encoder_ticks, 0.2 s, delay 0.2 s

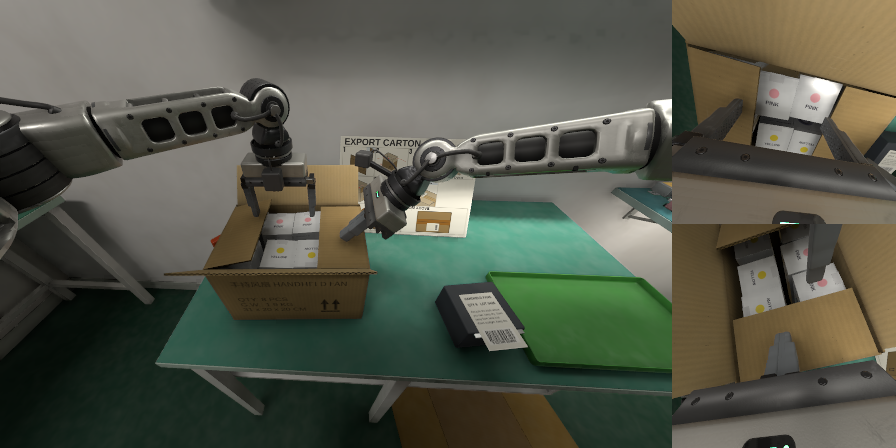R joints 107 36 -118 102 -50 37 -46, 447 -22 206, 2 64 -77, 100 -3 0, 0. L joints 95 26 -92 82 -86 92 56, 503 113 223, 0 1 -100, 1 -100 -1, 110. Torso joints 425. Base. Head 0 42. Camera 123 1 525, 74 0 -67, 0 -100 0
3263,2457,703,3208,1474,2469,1523,0,3133,2348,1003,2980,1074,3091,2688,110,425,0,0,2048,2048,2526

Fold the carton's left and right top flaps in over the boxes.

3260,2459,702,3205,1475,2472,1519,3,3107,2299,997,2919,1063,3067,2675,110,425,0,0,2048,2047,2526
